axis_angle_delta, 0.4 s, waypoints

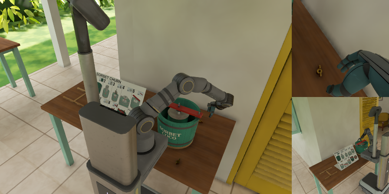R 528 -219 845, -9 16 -98, 92 40 -2, 43, tips 13 11 105, 17 67 105, 3 67 105. Base. Camera -545 -388 1700, 69 42 -59, 52 -86 1

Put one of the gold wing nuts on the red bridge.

position: 2.6 4.8 -7.0; rotation: 0.80 0.22 0.56 7.0; gripper: 4.3; thumb: 0.0 -0.1 0.0; index: 0.0 0.0 0.0; middle: 0.0 0.0 0.0
base: 0.0 0.0 0.0
